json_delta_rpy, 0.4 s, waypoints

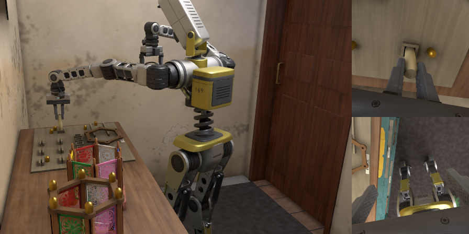R 341 9 331, 0 0 -100, 0 -100 0, 110. L 584 411 92, 0 1 -100, 46 89 0, 19. Base. Camera -1016 1147 633, 68 -67 -30, -69 -72 3

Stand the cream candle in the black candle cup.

{"right": {"position": {"x": 0.0, "y": 0.1, "z": 0.0}}, "left": {"position": {"x": -1.1, "y": 0.0, "z": 13.0}, "rotation": {"roll": -0.2, "pitch": 0.0, "yaw": 0.0}, "grip": 0.00}}
